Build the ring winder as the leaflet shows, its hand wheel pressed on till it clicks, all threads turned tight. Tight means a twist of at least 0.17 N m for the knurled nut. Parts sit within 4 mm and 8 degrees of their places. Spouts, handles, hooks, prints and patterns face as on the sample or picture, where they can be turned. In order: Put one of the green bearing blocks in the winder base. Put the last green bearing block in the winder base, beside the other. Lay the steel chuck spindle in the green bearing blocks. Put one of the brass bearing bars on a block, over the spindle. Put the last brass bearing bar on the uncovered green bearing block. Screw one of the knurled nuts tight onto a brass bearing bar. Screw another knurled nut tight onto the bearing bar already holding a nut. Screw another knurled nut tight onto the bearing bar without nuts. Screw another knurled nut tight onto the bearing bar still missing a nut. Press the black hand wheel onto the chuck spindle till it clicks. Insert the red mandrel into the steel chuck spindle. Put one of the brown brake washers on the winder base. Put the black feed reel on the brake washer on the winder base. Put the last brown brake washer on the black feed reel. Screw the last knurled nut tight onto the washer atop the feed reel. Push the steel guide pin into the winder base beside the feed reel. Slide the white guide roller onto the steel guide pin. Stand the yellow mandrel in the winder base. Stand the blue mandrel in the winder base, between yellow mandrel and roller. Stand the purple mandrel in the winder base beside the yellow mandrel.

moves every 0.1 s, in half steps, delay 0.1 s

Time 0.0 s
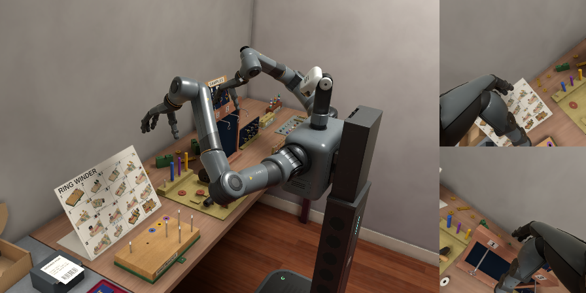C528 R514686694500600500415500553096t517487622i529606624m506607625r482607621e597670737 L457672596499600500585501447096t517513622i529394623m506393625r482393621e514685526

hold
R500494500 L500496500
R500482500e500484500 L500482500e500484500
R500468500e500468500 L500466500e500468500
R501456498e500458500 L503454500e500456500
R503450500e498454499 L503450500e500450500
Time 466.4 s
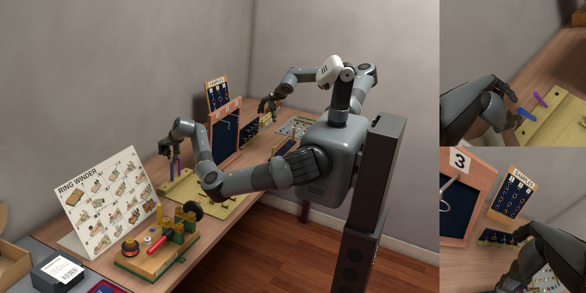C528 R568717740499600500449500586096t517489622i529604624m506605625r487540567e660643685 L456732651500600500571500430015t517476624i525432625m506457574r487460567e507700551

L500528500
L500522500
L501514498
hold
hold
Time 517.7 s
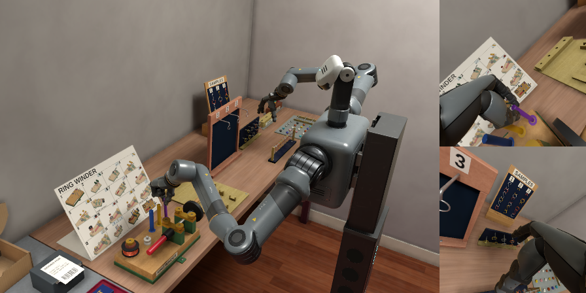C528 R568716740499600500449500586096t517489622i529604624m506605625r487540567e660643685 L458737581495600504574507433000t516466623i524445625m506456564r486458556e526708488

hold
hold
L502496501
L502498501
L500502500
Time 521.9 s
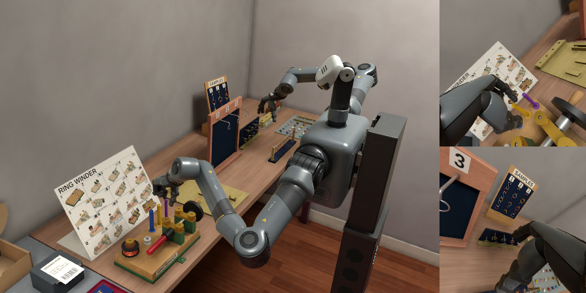C528 R568717740499600500449500586096t517489622i529604624m506605625r487540567e660643685 L463726566495600504571506430021t517479624i526428625m506457575r487460567e534700476

L527480402497510498500
L527480402497510498500
L526480401497510498500
L526480401497510498500
L526482401497510498500
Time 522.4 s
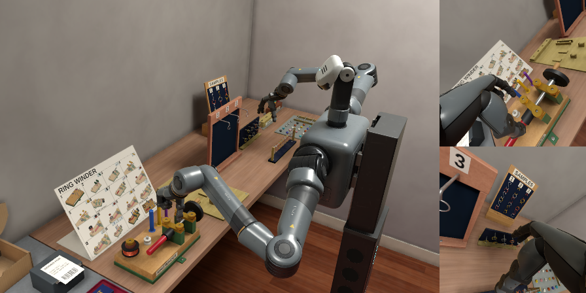C528 R568716740499600500449500586096t517489622i529604624m506605625r487540567e660643685 L470720540497600502563504423039t517492624i527416625m506457575r487460567e553698465

L526482401498510496500
L526480401498510496500
L526482404497512498500
L524488410497510498500
L520496425498508496500
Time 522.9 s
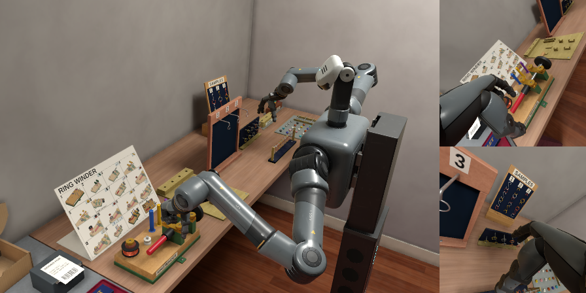C528 R568716740499600500449500586096t517489622i529604624m506605625r487540567e660643685 L477715513498600501555502416039t517492624i527416625m506457575r487460567e567700463

L511508456500506497500
L505516481
L501514496
L498506499498500499500
hold
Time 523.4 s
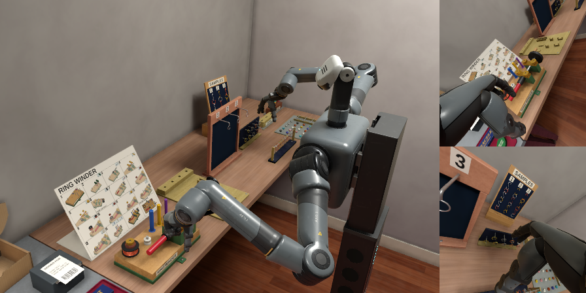C528 R568716740499600500449500586096t517489622i529604624m506605625r487540567e660643685 L480716502500600500551500414039t517492624i527416625m506457575r487460567e571701463

hold
hold
hold
hold
hold
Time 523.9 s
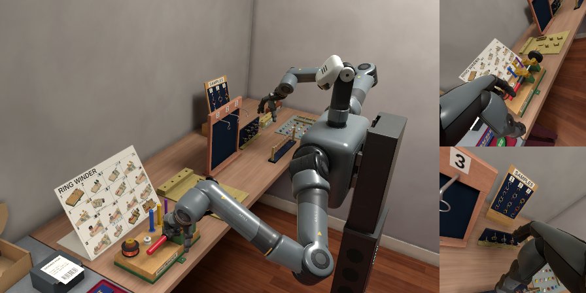C528 R568716740499600500449500586096t517489622i529604624m506605625r487540567e660643685 L480717502500600500551500414039t517492624i527416625m506457575r487460567e571701463

hold
hold
hold
hold
hold
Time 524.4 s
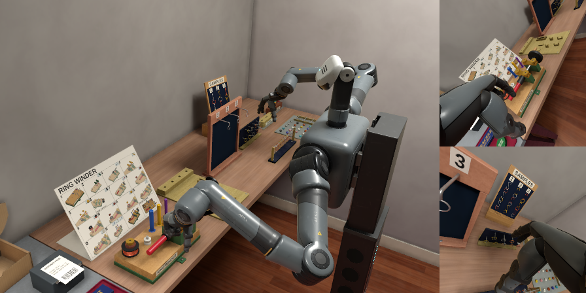C528 R568716740499600500449500586096t517489622i529604624m506605625r487540567e660643685 L480716502500600500551500414039t517492624i527416625m506457575r487460567e571701463

hold
hold
hold
hold
hold
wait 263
done
